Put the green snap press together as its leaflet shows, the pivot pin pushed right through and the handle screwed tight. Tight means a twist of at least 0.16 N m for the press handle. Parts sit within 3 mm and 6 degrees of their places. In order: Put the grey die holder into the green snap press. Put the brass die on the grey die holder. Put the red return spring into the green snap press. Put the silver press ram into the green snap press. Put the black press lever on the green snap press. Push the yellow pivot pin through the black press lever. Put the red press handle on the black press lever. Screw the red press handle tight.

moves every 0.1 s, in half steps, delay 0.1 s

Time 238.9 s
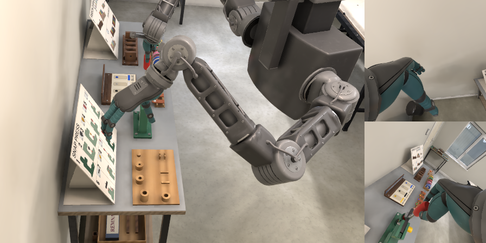C541 R495734622500600500505500600012t514527624i515565625m506543571r490541563e539639659 L491666441500600500591500542096t515512623i521394624m504394625r487393622e581670422

R500500500500504500500t500496500i500504500
R500502500500462500500t501493500i500507500m500500501e511468495
R500500500500434500500t501493500i500509500m500500501r500500501
R500500500500426500500t501497500i500505500m500500502
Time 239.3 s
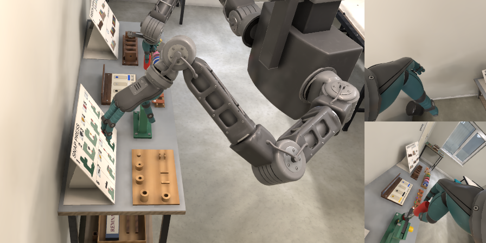C541 R495734622500600500488500599022t514521624i515572626m506543573r490541565e540635659 L491666441500600500591500542096t515512623i521394624m504394625r487393622e582670422

R501500502500432500500i500501500r500500501
R501498502500444500500t501507500i500495500e531448486
R500498500500464500500t501506500
R500500500500482500500t500505500i499495500
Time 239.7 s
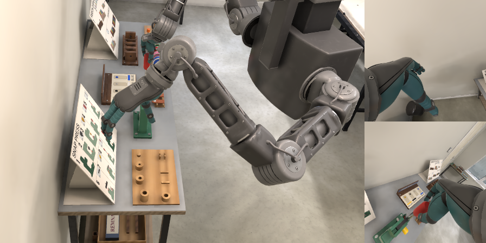C541 R495734622500600500449500586018t515524624i515571626m506543574r490541565e546625657 L491666441500600500591500542096t515512623i521394624m504394625r487393622e582670422

R500500500t500504500i500495500
Ri500494500
R500500500500500500500t500499500i500494500
Rt500501500i500498500
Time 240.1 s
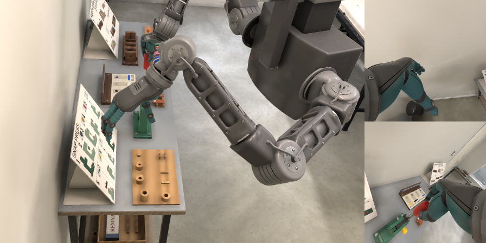C541 R495734622500600500447500585014t515526625i515566626m507543574r490541565e547625656 L491666441500600500591500542096t515512623i521394624m504394625r487393622e581670422

R500500500500508500500t500508498i501493498m500500499
R500500500500530500500t501516496i502487496m500500497r500500497
R499500498500552500500t502519495i503484495
R499500498500570500500i502484495m500500497e463560513
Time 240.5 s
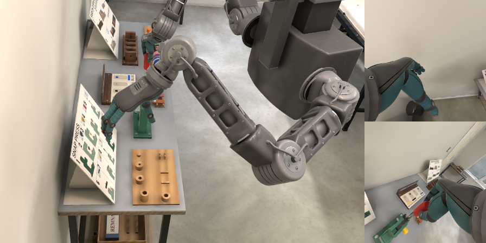C541 R495734622500600500465500594012t514527624i516565626m507544572r490541563e544630658 L491666441500600500591500542096t515512623i521394624m504394625r487393622e581670422

R500500500500578500500t502512497i501489497
R500500500500572500500t501502499i500497499m500500501r500500501
R500500500500550500500t500498500i500502500m500500502r500500502
R500500500500504500500t500496500i500504500
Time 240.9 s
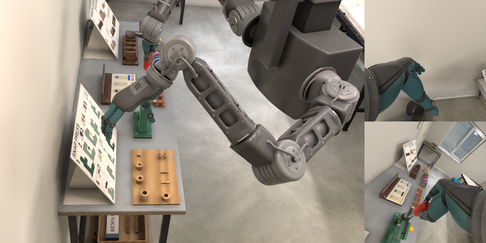C541 R495734622500600500513500599014t514526624i516566626m507544572r490541563e538642660 L491666441500600500591500542096t515512623i521394624m504394625r487393622e582670422

R500500500500462500500t500493500i500508500
R500500500500434500500t501492500i500509500m500500501r500500501e525442490
R500500500500426500500t501497500i500504500
R501500502502432499500m500500502r500500501
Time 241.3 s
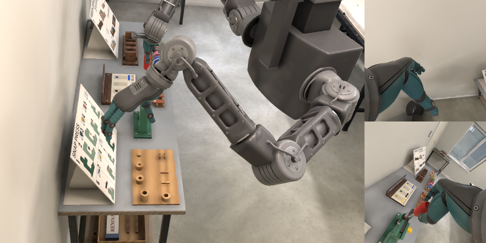C541 R495734622500600500474500597025t515519624i515575626m507544573r490541565e542633659 L491666441500600500591500542096t515512623i521394624m504394625r487393622e582670422

R503500501500444500500t500506500i499494500
R502500499500464500500
R500498500500482500500i500494500
Rt500504500i500493500
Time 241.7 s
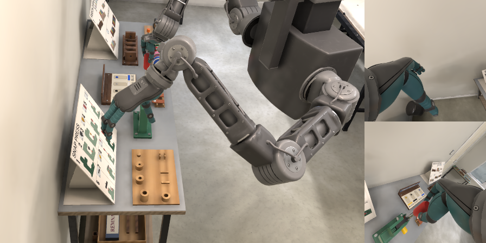C541 R495734622500600501448499586017t515524624i515570626m507543574r490541565e546627658 L491666441500600500591500542096t515512623i521394624m504394625r487393622e582670422

Ri500494500
Rt500503500i500494500
Rt500503499i501494498
R500500500500508500500t501510497i502489496m500500497r500500498
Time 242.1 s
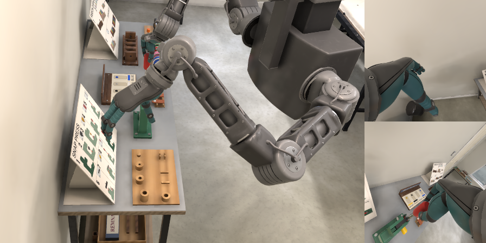C541 R495734622500600501447499585014t515525624i515565626m507544574r490541565e547626657 L491666441500600500591500542096t515512623i521394624m504394625r487393622e581670422

R500502500500528500500t502516495i503483494r500500497e482520503
R499500498498552501500t502518496m500500497
R499500498498570501500t502517496m500500497r500500497
R499500498499578498500t501511498i501490497m500500498r500500499e465570512
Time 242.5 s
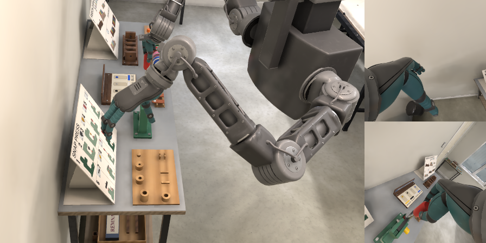C541 R495734622499600500471500596012t514527624i516564625m507544571r490541563e544630658 L491666441500600500591500542096t515512623i521394624m504394625r487393622e581670422

R500500500499572498500t501502499i500497499m500500501r500500501
R500500500500550500500t501498500i500501500
R500500500500504500500t501496500i500503500
R500500500500462500500t501493500i500508500r500500501
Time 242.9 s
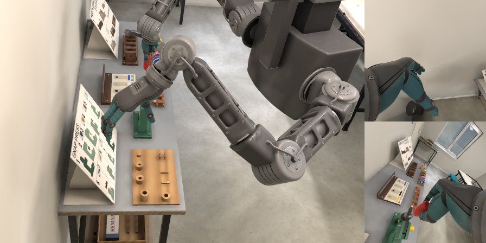C541 R495734622500600500510500599015t514525624i515566625m507544572r490541563e539642660 L491666441500600500591500542096t515512623i521394624m504394625r487393622e581670422

R500500500500434500500t501493500i500509500m500500501r500500502
R500500500500426500500t501498500i500506500m500500502e530434487
R500500500500432500500i500501500
R501498502500446500500t500506500i500495500m499500502r500500501
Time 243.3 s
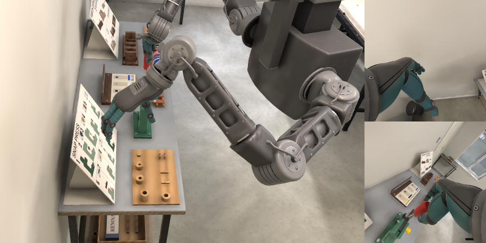C541 R495734622500600500463500593024t515520624i515574625m507544573r490541565e544630658 L491666441500600500591500542096t515512623i521394624m504394625r487393622e582670422

R501500502500464500500
R500500500500482500500i500495500
R499500498500494500500t500503500i500495500
Rt500503500i500495500
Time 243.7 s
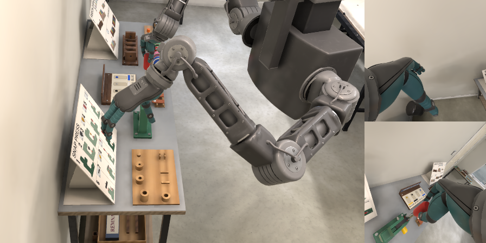C541 R495734622501600500447500585016t515525624i515568625m506544574r490541566e547626658 L491666441500600500591500542096t515512623i521394624m504394625r487393622e582670422

Ri500495500
Rt500499500i500495500
R500500500500508500500t500504499i500495498m500500499
R500500500500528500500t501511497i501489496m500500497r500500498
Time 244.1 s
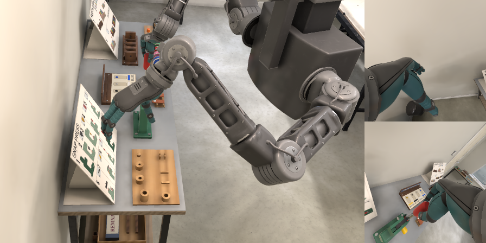C541 R495734622500600500449500586015t515525624i515565626m506544574r490541566e547627658 L491666441500600500591500542096t515512623i521394624m504394625r487393622e581670422

R502500499500552500500t502519495i502485494r500500497e471544508
R500500500501570502500t502517496i502486496m500500497
R500500500501578502500t501509498i501492498r500500499
R502500499500572500500t500501500i500498500m500500501r500500501e471568511
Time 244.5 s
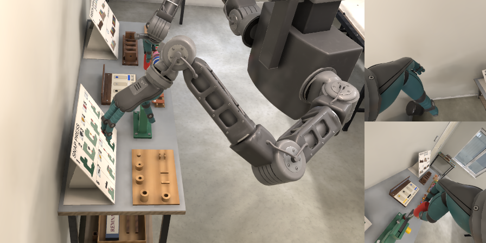C541 R495734622499600500492500600012t514527624i515564625m506544571r490541563e541639660 L491666441500600500591500542096t515512623i521394624m504394625r487393622e581670422

R502500499500550500500t500497500i500501500r500500502
R500500500500504500500t500495500i500503500
R500500500500462500500t501493500i500507500m500500501
R500500500500434500500t501495500i500509500m500500501r500500501
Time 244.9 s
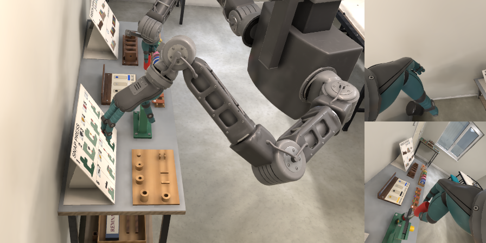C541 R495734622500600500501500600019t514522624i515568625m506544573r490541565e540641661 L491666441500600500591500542096t515512623i521394624m504394625r487393622e582670422

R500500500502426499500t501499500i500505500m500500501
R500500500502432499500m500500501e531434486
R500500500500444500500t501506500i500496500m500500501r500500501
R501498502500464500500
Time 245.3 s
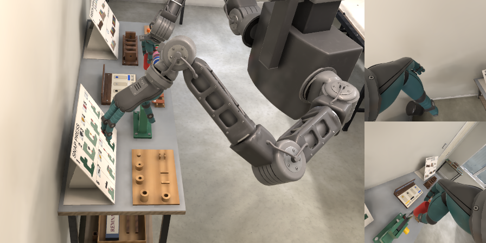C541 R495734622500600501454499589022t515522624i516573625m506544574r490541565e546629658 L491666441500600500591500542096t515512623i521394624m504394625r487393622e581670422

R501498502500482500500i499496500
Rt500503501i500495500
Ri500495500
R500500500t499500500i500495500
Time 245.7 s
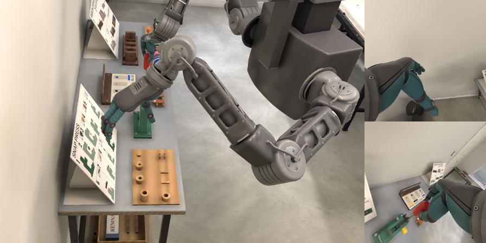C541 R495734622500600501447499585015t515526625i515567625m506544574r490541566e547626658 L491666441500600500591500542096t515512623i521394624m504394625r487393622e581670422

Rt500498500i500495500
R500500500500508500500t500504499i500498499
R499500498500528500500t501511498i501492498m500500499r500500498
R499502498498552501500t501518496i502487496m500500497r500500497
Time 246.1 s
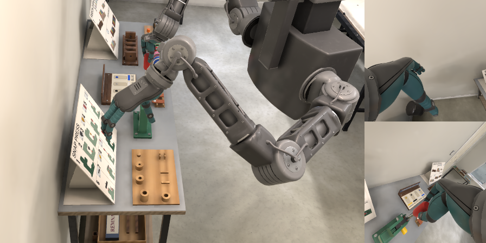C541 R495734622500600501455499589013t515526624i515565625m506544574r490541566e546629658 L491666441500600500591500542096t515512623i521394624m504394625r487393622e581670422

R499500498498570501500t502519495i502483495e465562512
R500500500499578498500t502511497i502489497m500500499r500500499
R499500498499572498500t501502499i500498499m500500502r500500501
R499500498500550500500t500497500i500502500r500500502
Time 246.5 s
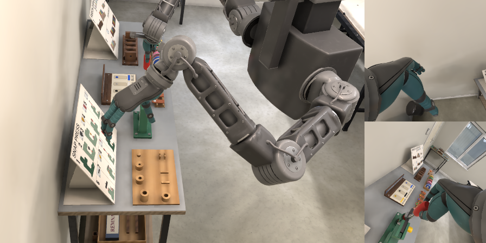C541 R495734622500600500499500600012t514528624i516565625m506544572r490541563e541639660 L491666441500600500591500542096t515512623i521394624m504394625r487393622e581670422

R500500500500504500500t501495500i500504500
R500500500500462500500t501493500i500507500
R500500500500434500500i500508500r500500501
R501500502500426500500t500498500i499504500e530426484
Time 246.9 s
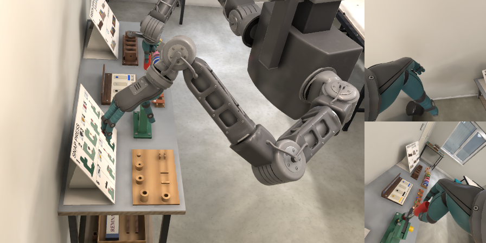C541 R495734622500600500488500599022t514521624i516572625m506544574r490541565e541639661 L491666441500600500591500542096t515512623i521394624m504394625r487393622e581670422

R501500502500432500500
R501500502500444500500t501506500i500495500
R502500499500464500500i500495500
R500498500500482500500i500495500
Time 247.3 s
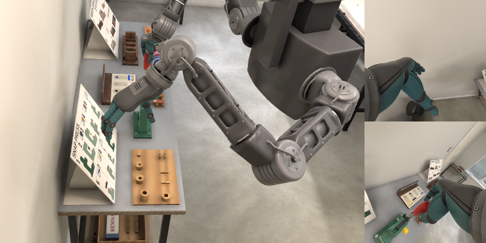C541 R495734622500600500449500586018t515524624i515570625m506544574r490541566e547628659 L491666441500600500591500542096t515512623i521394624m504394625r487393622e581670422

Rt500504500i500495500
Ri500495500
R500500500t500499500i500495500
Rt500501500i500498500
R500500500500506500500t501509498i501492498m500500499r500500499
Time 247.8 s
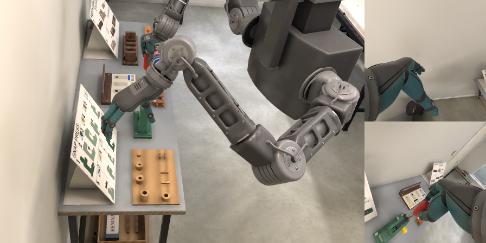C541 R495734622500600500447500585015t515525624i515566626m506544574r490541566e548627658 L491666441500600500591500542096t515512623i521394624m504394625r487393622e581670422

R500500500500528500500t501516496i502487496m500500497r500500497
R499500498500552500500t501518495i502484495e470546509
R499500498500572500500t502518495i502483495m500500497r500500497
R499500498501578502500t502512497i501489497r500500499
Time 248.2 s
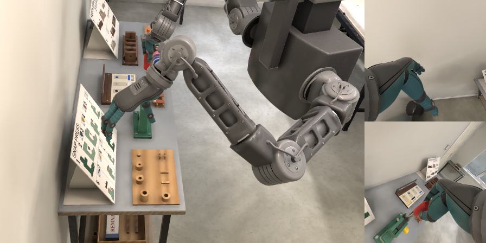C541 R495734622500600500471500596012t514528624i515565625m506544571r490541563e542636660 L491666441500600500591500542096t515512623i521394624m504394625r487393622e581670422

R500500500500572500500t501502500i500498500m500500501r500500501
R500500500500550500500t501498500i501502500r500500502
R500500500500504500500t501496500i501504500
R500500500500462500500t501493500i500507500m500500501e512456492
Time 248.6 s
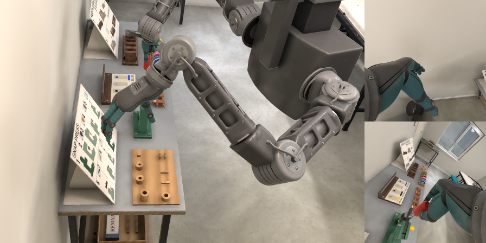C541 R495734622500600500513500599014t514526624i516567626m506544572r490541564e539646662 L491666441500600500591500542096t515512623i521394624m504394625r487393622e581670422

R501500502500434500500t501493500i500508499m500500502r500500501
R501500502502426499500t500497500i499504500
R502500499500432500500r500500501
R500500500500444500500t500506500i499496500m500500501r500500501e527442486
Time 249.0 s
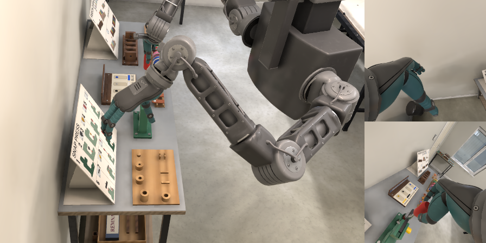C541 R495734622500600501468499595024t515520624i515574625m506544573r490541565e545633660 L491666441500600500591500542096t515512623i521394624m504394625r487393622e581670422

R500498500500464500500i500495500
R500500500500482500500i500494500
Rt500504500i500495500
Rt500504500i500495500
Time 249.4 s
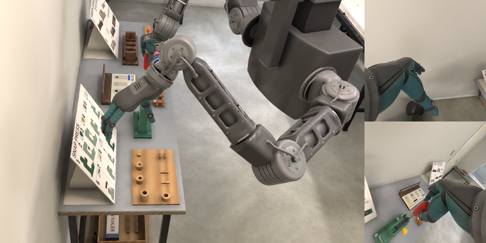C541 R495734622500600500447500585016t515525624i515569626m506544574r490541566e547627658 L491666441500600500591500542096t515512623i521394624m504394625r487393622e582670422

Ri500494500
Rt501500500i500498500
R500498500500508500500t501507498i501492498m500500499r500500499
R500500500500528500500t501514496i502487495m500500497r500500497
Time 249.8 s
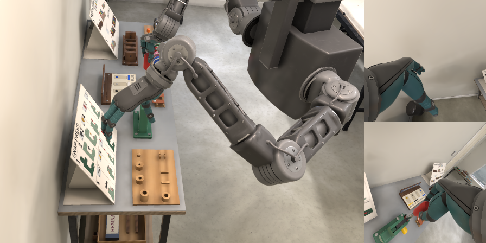C541 R495734622500600500449500586014t515526624i515566626m506544574r490541566e547628659 L491666441500600500591500542096t515512623i521394624m504394625r487393622e582670422

R500500500500552500500t502518495i503484495
R500500500500570500500m500500497r500500497
R500500500500578500500t501512497i501489497r500500499e466580514
R500500500500572500500t500502499i499497499m500500501r500500501
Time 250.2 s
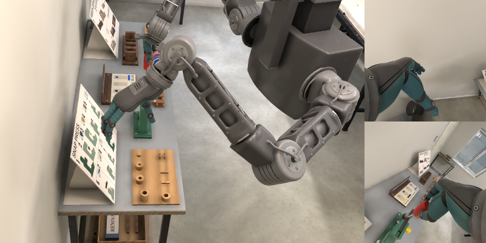C541 R495734622500600500492500600012t514528624i516565625m507544570r490541562e541641662 L491666441500600500591500542096t515512623i521394624m504394625r487393622e582670422

R500500500500550500500t500498500i499501500m500500502r500500502
R500500500500504500500t501496500i500504500
R500500500500462500500t501493500i500507500
R500500500500434500500t501493500i500509500m500500501r500500501
